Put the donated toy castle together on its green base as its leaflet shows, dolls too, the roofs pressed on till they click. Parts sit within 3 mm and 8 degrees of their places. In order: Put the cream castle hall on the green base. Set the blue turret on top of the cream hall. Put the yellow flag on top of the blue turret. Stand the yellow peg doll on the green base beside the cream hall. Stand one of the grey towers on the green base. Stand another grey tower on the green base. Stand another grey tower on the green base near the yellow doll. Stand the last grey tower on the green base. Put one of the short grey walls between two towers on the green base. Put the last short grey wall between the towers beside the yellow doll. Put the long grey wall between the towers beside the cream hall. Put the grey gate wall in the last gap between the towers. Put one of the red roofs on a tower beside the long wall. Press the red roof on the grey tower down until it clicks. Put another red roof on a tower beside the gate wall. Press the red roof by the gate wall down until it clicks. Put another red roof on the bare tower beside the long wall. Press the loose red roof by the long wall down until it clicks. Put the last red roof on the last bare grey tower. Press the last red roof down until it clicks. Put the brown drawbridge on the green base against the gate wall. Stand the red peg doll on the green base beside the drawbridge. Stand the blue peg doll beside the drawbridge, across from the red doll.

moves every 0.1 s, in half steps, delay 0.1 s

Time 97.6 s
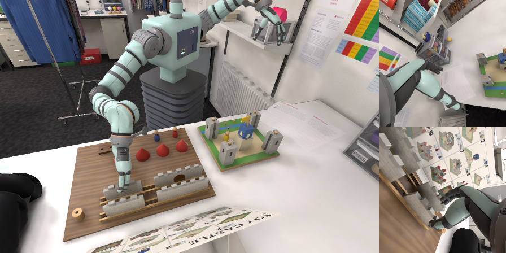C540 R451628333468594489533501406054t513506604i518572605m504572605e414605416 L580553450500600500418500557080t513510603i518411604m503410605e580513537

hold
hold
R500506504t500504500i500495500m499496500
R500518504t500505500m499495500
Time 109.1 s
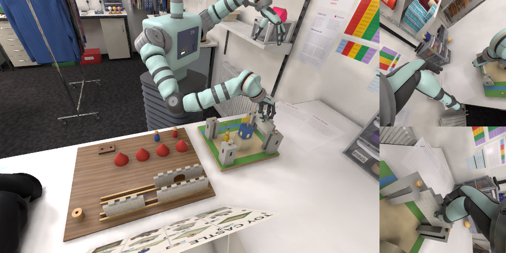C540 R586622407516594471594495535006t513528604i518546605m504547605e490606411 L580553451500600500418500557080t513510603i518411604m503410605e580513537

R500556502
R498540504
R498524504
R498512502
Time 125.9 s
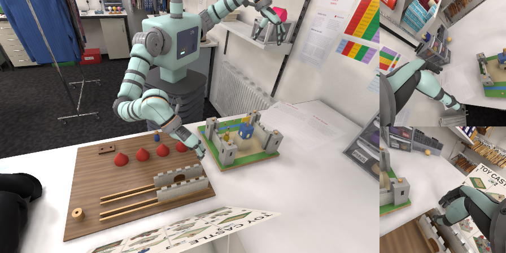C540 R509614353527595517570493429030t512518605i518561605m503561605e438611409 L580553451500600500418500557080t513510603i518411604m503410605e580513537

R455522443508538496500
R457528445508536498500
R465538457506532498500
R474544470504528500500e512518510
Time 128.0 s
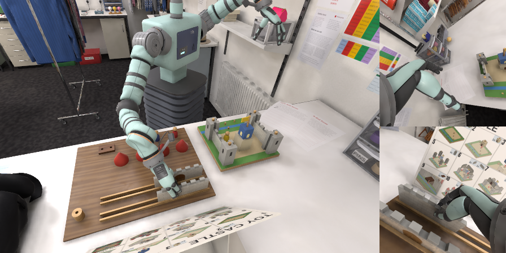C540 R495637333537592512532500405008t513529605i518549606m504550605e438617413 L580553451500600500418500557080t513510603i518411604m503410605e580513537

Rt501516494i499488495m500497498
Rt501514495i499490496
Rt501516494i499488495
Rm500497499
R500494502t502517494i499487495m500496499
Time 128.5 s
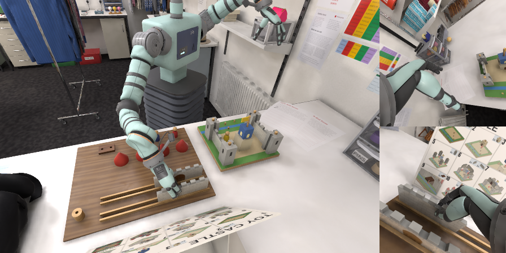C540 R495637333537592512532500405006t513531604i518548605m503549604e438617413 L580553451500600500418500557080t513510603i518411604m503410605e580513537

R500480502t502516494
R500462504
R506444504t502514494i499488495m500497498
R516430506t501513495i500489496
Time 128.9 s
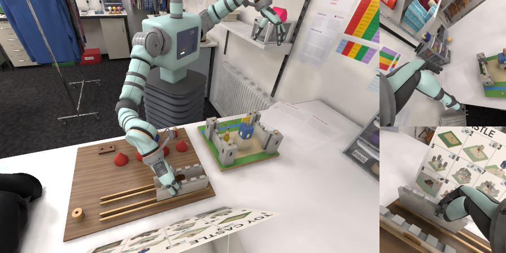C540 R495633333537592512532500405005t513531604i517548605m503549605e438616412 L580553450500600500418500557080t513510603i518411604m503410605e580513537

R546428513t501512496m500498499
R576436519t501513495e546480475
R594444521500500498500e560484477
R600452521t502513495e566484479
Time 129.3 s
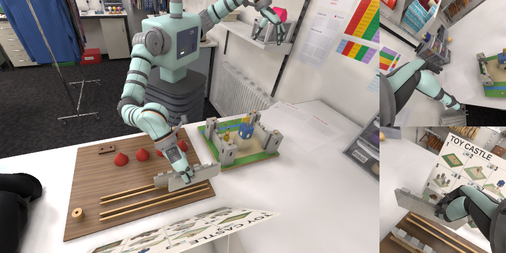C540 R507619336537592512532500405006t512530604i519547605m503550604e443611407 L580553451500600500418500557080t513510603i518411604m503410605e580513537

R602458525
R600460531500500498500
R593462541
R589460553
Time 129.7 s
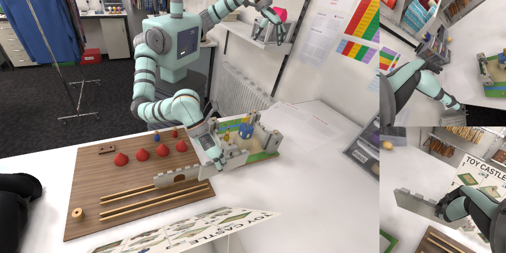C540 R530611341538592513531500405006t512530604i519547605m503550605e457608403 L580553450500600500418500557080t513510603i518411604m503410605e580513537

R581460567500500498500
R573462579t503514496m501496499
R563464587500498498500
R559468591
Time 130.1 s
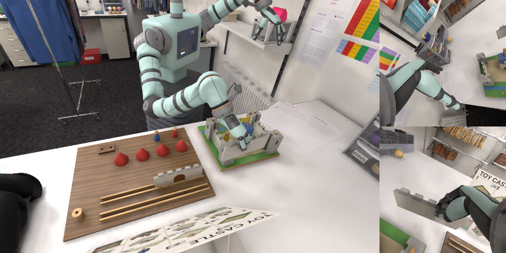C540 R547603356538592512531500405006t512530604i519547605m504550605e469606404 L580553451500600500418500557080t513510603i518411604m503410605e580513537

R557478593502500498500t503513495i498490496m500497498
R553490589t503511496i498492497
R539514569t503509497m500498499
R525532546i500493497m500499500
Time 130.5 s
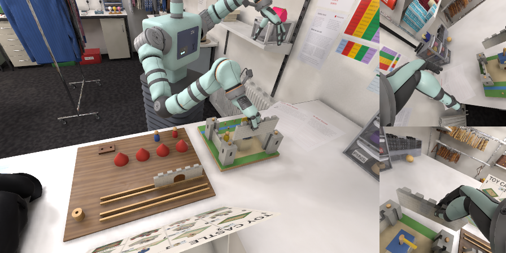C540 R559601375539591513531500405006t513530604i517548606m504549604e479608407 L580553451500600500418500557080t513510603i518411604m503410605e580513537

R512532524t502510497i500492497
R502524508
R498512504
hold
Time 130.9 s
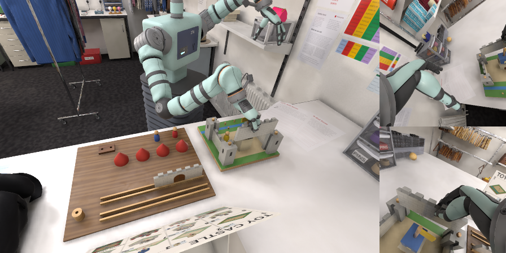C540 R562607379539591513531500405006t513530604i518548605m504550605e479612411 L580553451500600500418500557080t513510603i518411604m503410605e580513537

hold
hold
R500502502500504498500
R498506502500510498500
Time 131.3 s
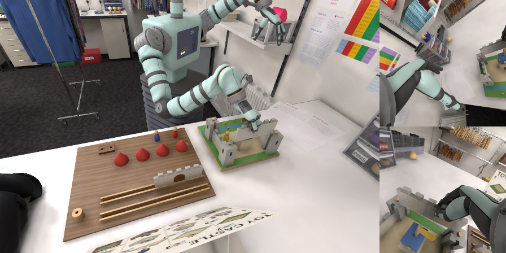C540 R561608379540591513531500405006t513530604i518548606m504550605e479613411 L580553451500600500418500557080t513510603i518411604m503410605e580513537

R498502504500508498500
hold
hold
R500498502
R500500502
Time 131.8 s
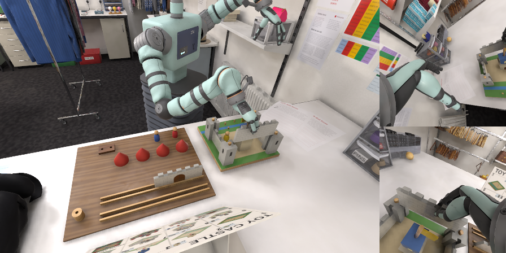C540 R561609379541590512527500404006t513530604i518548606m504550605e479614412 L580553451500600500418500557080t513510603i518411604m503410605e580513537

R500502504
R500504504
R498506502
R498506502
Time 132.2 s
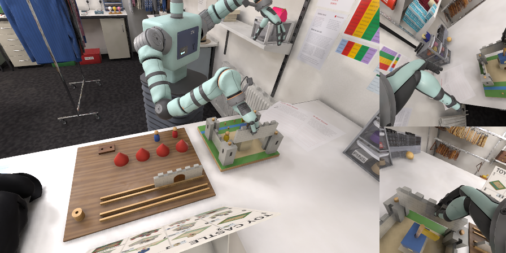C540 R562610379541590512527500404006t513530604i518548606m504550605e478614412 L580553451500600500418500557080t513510603i518411604m503410605e580513537

R498506504
R498508504
R500506504
hold
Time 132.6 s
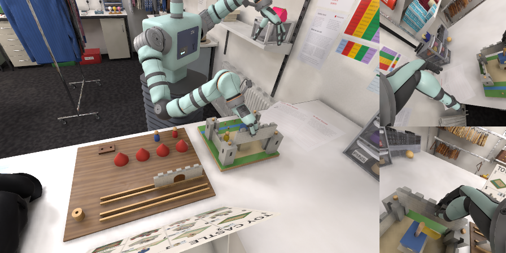C540 R561613379541590512527500404006t513530604i518548606m504550605e477615413 L580553451500600500418500557080t513510603i518411604m503410605e580513537

hold
hold
R498510502500502498500
R498526502
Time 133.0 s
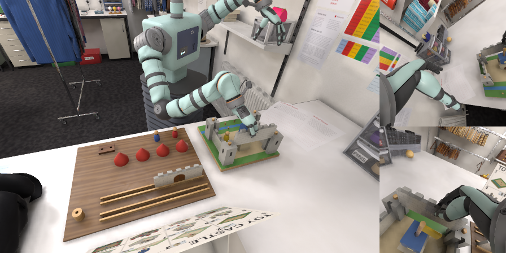C540 R562614379541590512527500404006t513530604i518548606m504550605e477615413 L580553451500600500418500557080t513510603i518411604m503410605e580513537

R498544504500500498500
R498558504500500498500
R498562502
R498556502
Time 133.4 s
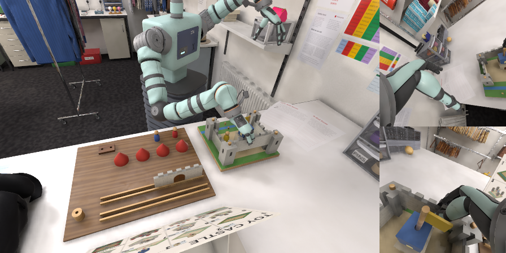C540 R561625379542590512526500403006t513530604i518548606m504550605e473619415 L580553451500600500418500557080t513510603i518411604m503410605e580513537

R498538504
R498524504
R500512504
R500506502
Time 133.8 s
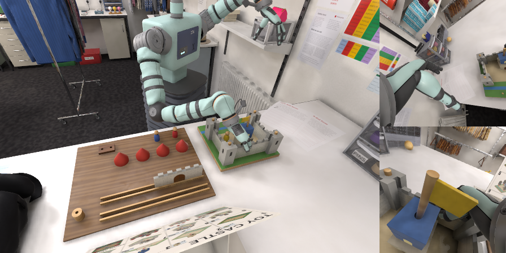C540 R561634379542590512526500403006t513530604i518548606m504550605e470622417 L580553451500600500418500557080t513510603i518411604m503410605e580513537

R498502502
hold
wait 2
R500496502t501505499i500496499
R500494502t500501500i500500501m500499500
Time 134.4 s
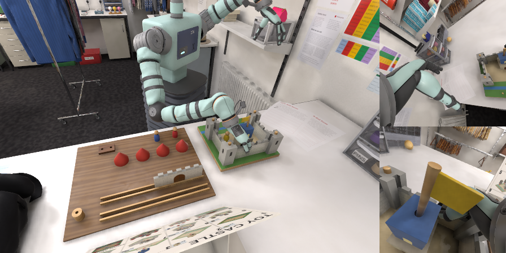C540 R561635379543590511526500403006t513530604i518548606m504550605e470622418 L580553451500600500418500557080t513510603i518411604m503410605e580513537

Rt500499500i500501500m500501500
Rt500499500i500501500m500502500
R500494504t500498500i500502499m500503500
R498488504t500497500i500503500m500503500
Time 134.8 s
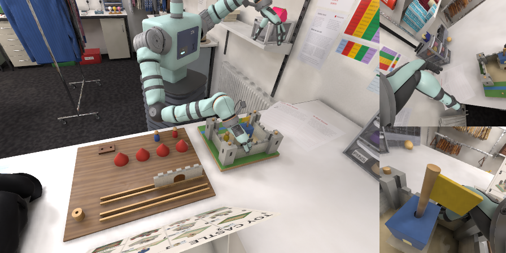C540 R561634379542590512526500403009t513528605i518550606m504551605e470622418 L580553451500600500418500557080t513510603i518411604m503410605e580513537

R498478504t500495499i500505499m500504500
R500466502m500502500
R500448502t500498500
R500438502
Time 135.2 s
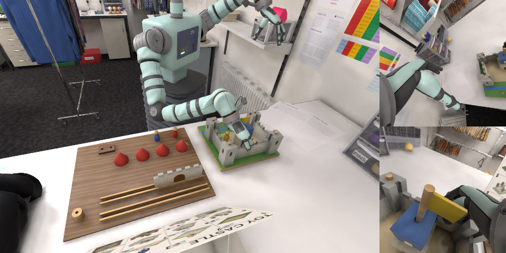C540 R561630379543590512526500403018t513524604i518554605m504555605e471622417 L580553451500600500418500557080t513510603i518411604m503410605e580513537

R500448504
R500466504
R498482502
hold
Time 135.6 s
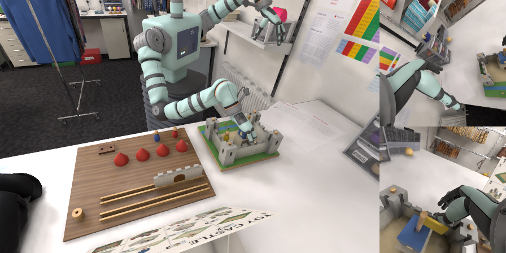C540 R561620379543590512526500403019t513524605i518555605m504555605e474619415 L580553451500600500418500557080t513510603i518411604m503410605e580513537

R500496504
hold
R500494502t500497500i500503500m500503500
R498482502t500494500i500506500m500506500
R490470500
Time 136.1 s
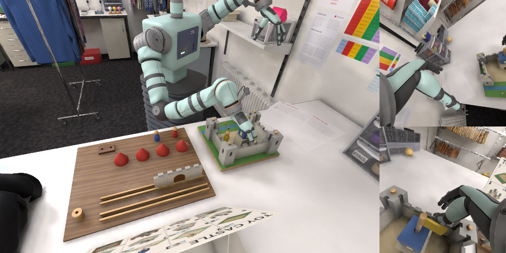C540 R561620379543590512526500403020t513523605i518556605m504556605e475619415 L580553451500600500418500557080t513510603i518411604m503410605e580513537

R466462488498500502500
R440462475498498506500
R418478465498498508500
R407496459498498508500
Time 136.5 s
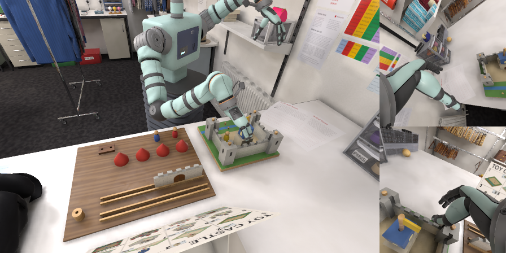C540 R552612375540591511527500404030t513518605i518561605m504561605e472617413 L581553451500600500418500557080t513510603i518411604m503410605e580513537

R403508457498498508500
R403514457498498508500
R405520459498496508500
R405522459498496510500
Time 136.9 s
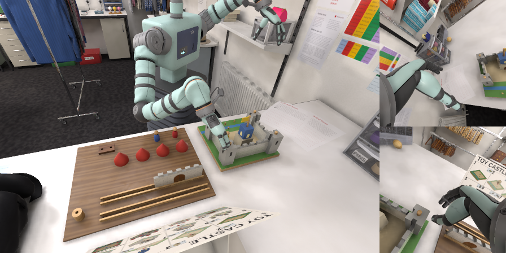C540 R531615364535593510529500404030t513518605i518561605m504561605e456617411 L580553451500600500418500557080t513510603i518411604m503410605e580513537

R405522459498498510500
R407524461498498508500
R411526461496498508500
R417526463496498508500
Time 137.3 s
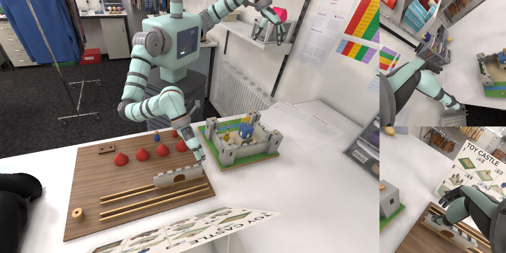C540 R510621355529595509531500405030t513518605i518561605m504561605e440617412 L580553451500600500418500557080t513510603i518411604m503410605e580513537

R432524471498500506500
R450520481498500504500
R472518492
R492516498500500502500
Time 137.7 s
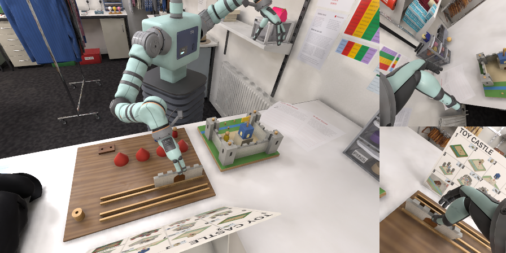C540 R496627348526596508532500405030t513518605i518561605m504561605e431616415 L580553451500600500418500557080t513510603i518411604m503410605e580513537

R500508502
R500500504
hold
hold
R500504504t500506500i500496500m500496500
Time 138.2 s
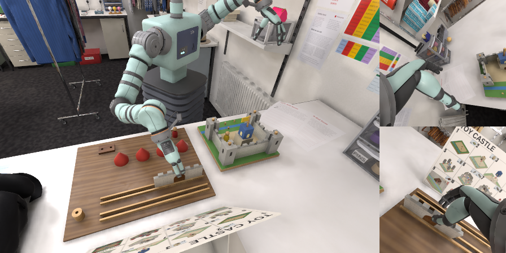C540 R496629348525597508532500405030t513518605i518561605m504561605e431617416 L580553451500600500418500557080t513510603i518411604m503410605e580513537

R500514504
R500524504t500506500i500496500m500495500
R500530502t500505500i500496500m500495500
R500524502t500504500i500496500m500495500
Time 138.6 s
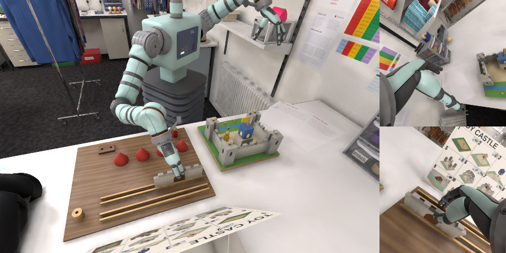C540 R496632348525597508532500405022t513523605i518558605m504557605e431619417 L580553451500600500418500557080t513510603i518411604m503410605e580513537

R500514504t500505500i500496500m500495500
Rt500505500i500496500m500495500
Ri500496500m500495500
R498496502i500496500
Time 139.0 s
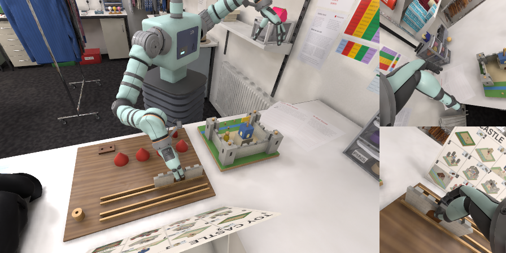C540 R496637348525596509532500405010t513529605i518552605m504551605e431620419 L580553451500600500418500557080t513510603i518411604m503410605e580513537

Rt500504498i499499499m500499499
Rt501512496i499496498m500497498
Rt501517494i499492497m500496498
Rt502517493i500490496m500494497
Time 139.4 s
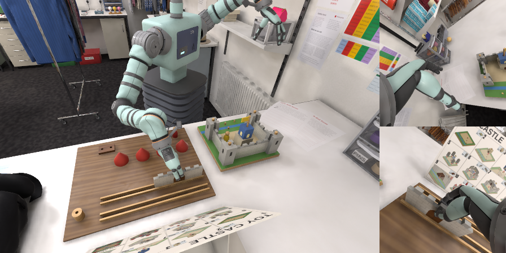C540 R496637348525597508532500405007t513531604i517550605m504550605e431620419 L580553451500600500418500557080t513510603i518411604m503410605e580513537

Rt502517493i500489496m500493497
Ri500490496
hold
R500492504t501515494
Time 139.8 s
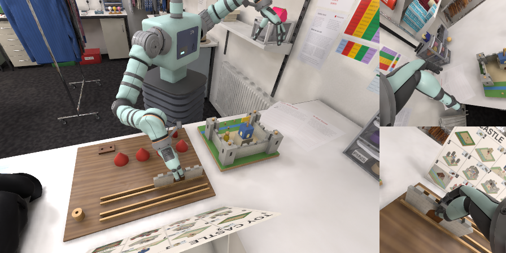C540 R496637348525597508532500405005t513532604i518550605m503550605e431620419 L580553451500600500418500557080t513510603i518411604m503410605e580513537

R500480504
R500464502
R502436504i499491497e504480478
R504412510e504470470
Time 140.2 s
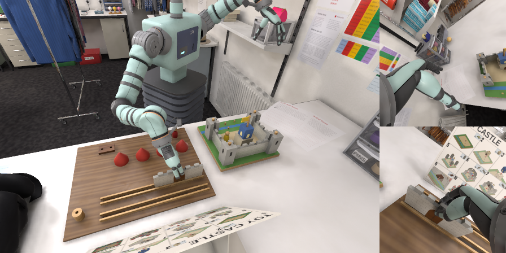C540 R496634348525597508532500405005t513532604i518549604m503549605e431619418 L580553451500600500418500557080t513510603i518411604m503410605e580513537

R516402522
R528402534
R539410549
R549420561t501514495i499492497m501494498
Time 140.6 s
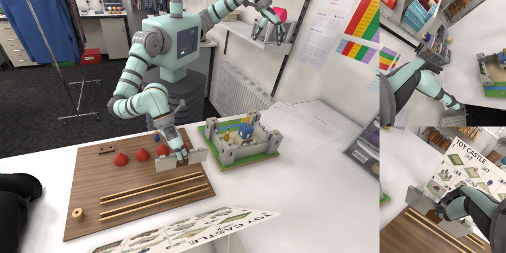C540 R498617351525597508532500405005t513532604i518549605m503549605e432611411 L580553451500600500418500557080t513510603i518411604m503410605e580513537

R557432569e523460464
R561442575t501513495m500494497e528460466
R565452577e530458466
R567458579e537450465
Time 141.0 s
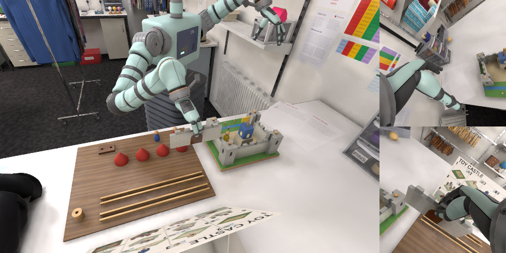C540 R511600366525597508532499405005t513532604i518550605m504549605e436602403 L580553451500600500418500557080t513510603i518411604m503410605e580513537

R567460583t500512495i499493497e545446465
R567462583e554444469
R567464583t500513495m501495498e566444473
R569466583t501516494i500492497e570444475
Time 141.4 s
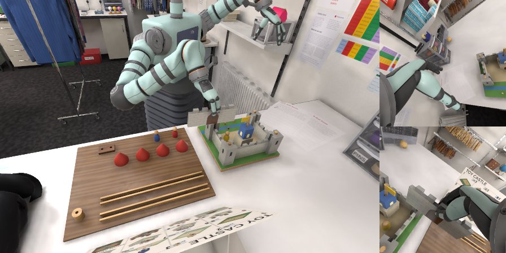C540 R526592383524597508532499405005t513531604i517549604m503549605e445590395 L580553451500600500418500557080t513510603i518411604m503410605e580513537

R569472583t501517493i500490496m501494497e580446483
R569478585t501518493e586450491
R571494587502500498500t501517493e586454497
R567514583m500493497e580460503
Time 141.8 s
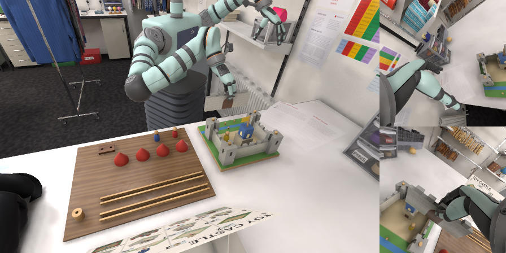C540 R541587400524597508531499405005t513532604i517549604m504549605e462577391 L580553451500600500418500557080t513510603i518411604m503410605e580512537

R555542569e564490509
R543566555
R526572534
R510568518
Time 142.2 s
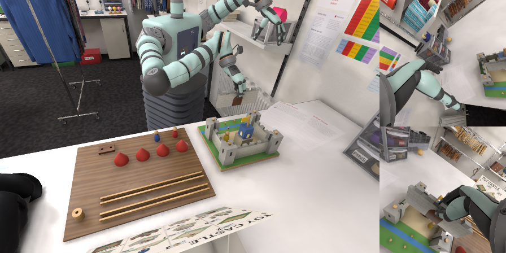C540 R553596414525597508531500405005t513532604i517549604m504549605e476575393 L581553451500600500418500557080t513510603i518411604m503410605e580513537

R502550510
R500528506
R498512504
hold
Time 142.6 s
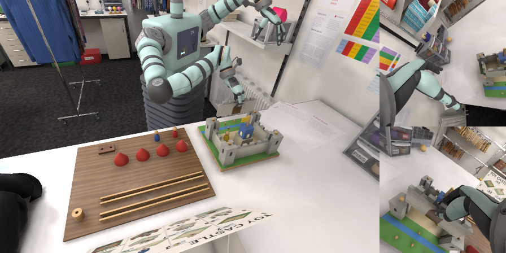C540 R555607416525596508531500405005t513532604i517549604m504549605e477583395 L580553451500600500418500557080t513510603i518411604m503410605e580513537

hold
hold
R500498502496498500500
R500502502494496498500
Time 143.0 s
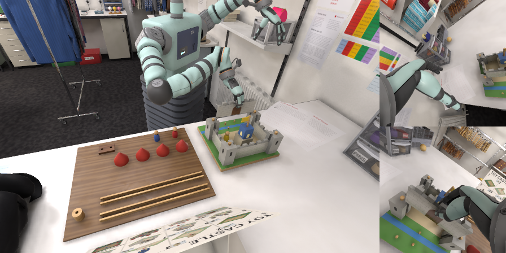C540 R555608416525596508532500405005t513532604i517549604m504549605e476584395 L580553451500600500418500557080t513510603i518411604m503410605e580513537

R498504504494496498500
R498502504494498500500
R498498502496498500500
hold
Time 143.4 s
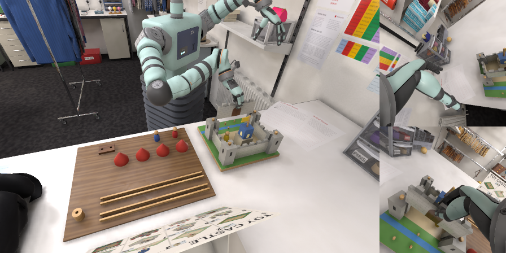C540 R555609416526597504534495406005t513532604i517549604m504549605e476585395 L580553451500600500418500557080t513510603i518411604m503410605e580513537

hold
R500498504
R500500504
R498502502
R498504502
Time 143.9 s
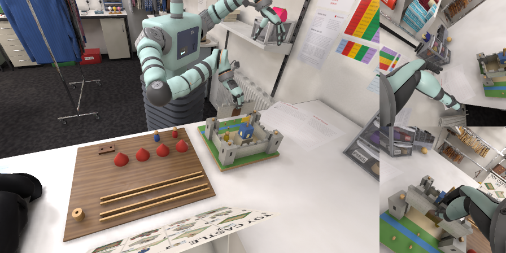C540 R555610416526597505534495406005t513532604i517549604m504549605e476586395 L580553451500600500418500557080t513510603i518411604m503410605e580513537

R498504504
R498506504
R500506502e500516506
R500506502
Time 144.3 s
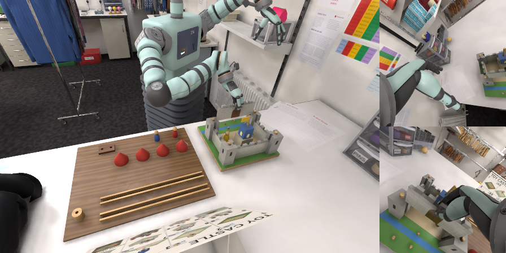C540 R555612416526597505534495406005t513532604i517549604m504549605e475587396 L580553451500600500418500557080t513510603i518411604m503410605e580513537

R498506504
R498504504
hold
hold
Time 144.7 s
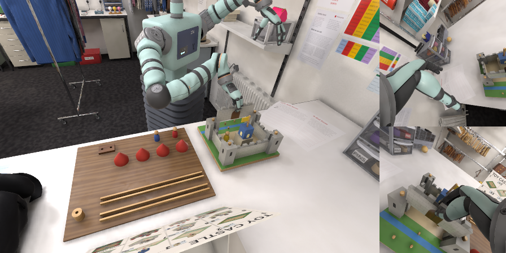C540 R555613416526597505534495406005t513532604i517549604m504549605e475589396 L580553451500600500418500557080t513510603i518411604m503410605e580513537

hold
R498510502
R498526502
R500544502
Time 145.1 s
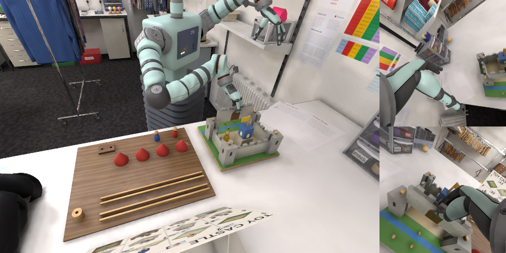C540 R555616416526597505534495406005t513532604i517549604m504549605e474590397 L580553451500600500418500557080t513510603i518411604m503410605e580513537

R498558504
R498562504t500516493i500491497m500492496
R498556502
R498538502
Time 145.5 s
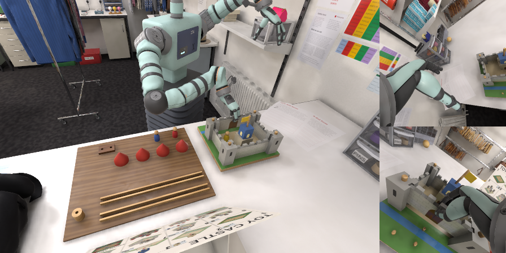C540 R555629416526597505534495406005t513532604i517549604m504549605e472597399 L580553451500600500418500557080t513510603i518411604m503410605e580513537

R500524504
R500514504
R498506504
R498500502
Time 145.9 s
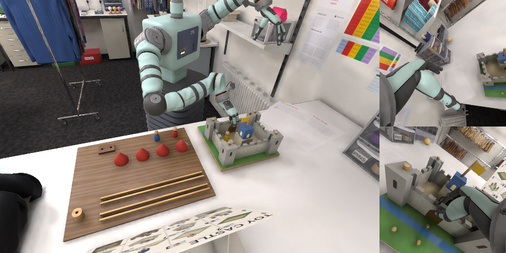C540 R555635416526597505534495406005t513532604i518549604m504549605e470601400 L580553451500600500418500557080t513510603i518411604m503410605e580513537

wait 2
Rt500513495i500493497m500494497
R500496502t500504499i500498499m500498499
Rt500499500i500501500m500501500
R498494504t500499500i500501500m500501500
R498492504t500499500i500502500m500502500
R500490502t500498500i500502500m500502500
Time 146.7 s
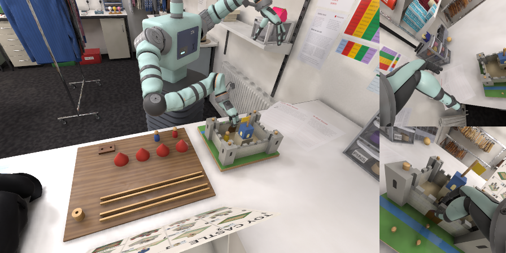C540 R555634416526597505534495406009t513530604i518551605m503550605e470601400 L580553451500600500418500557080t513510603i518411604m503410605e580513537

R500480502t500493500i500506500m500505500
R498464502500498500500t500488500i500512501m500511500
R498440502498490502500t500484500i500516501m500515500
R496418498496482504500t500482500i500518500m500516500
